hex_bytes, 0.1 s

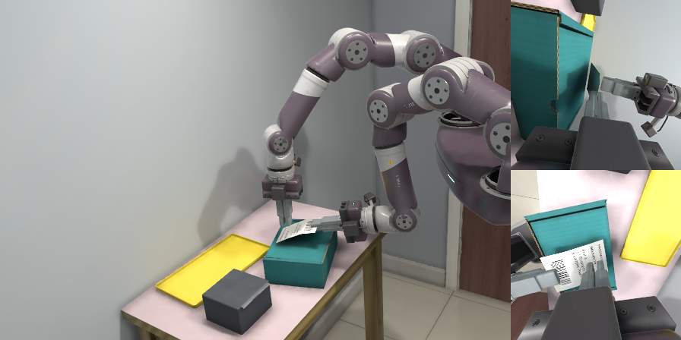R 3 644 1158, -1 100 0, -95 -1 30, 5. L 81 655 1134, -93 17 31, -16 -99 5, 0. Base. Camera 777, -5 39 92, 99 12 0

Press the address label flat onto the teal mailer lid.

8007F887C800800800EAF8077B88088057F2806FFF800800800
